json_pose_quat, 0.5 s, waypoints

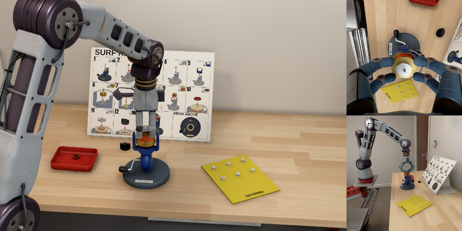R 765 -256 155, 0 1 -100, 99 13 1, 37, tips 19 -27 130, 18 26 130, -18 26 130, -18 -26 130. Camera -517 -414 952, 87 5 -50, 7 -100 1
{"arm": {"position": [0.765, -0.256, 0.155], "rotation": [0.002, -0.660, -0.752, -0.005], "gripper": 0.037, "thumb": [0.019, -0.027, 0.130], "index": [0.018, 0.026, 0.130], "middle": [-0.018, 0.026, 0.130], "ring": [-0.018, -0.026, 0.130]}}

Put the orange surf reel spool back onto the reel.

{"arm": {"position": [0.765, -0.256, 0.152], "gripper": 0.022, "thumb": [0.019, -0.024, 0.128], "index": [0.018, 0.022, 0.129], "middle": [-0.018, 0.022, 0.129], "ring": [-0.018, -0.022, 0.129]}}
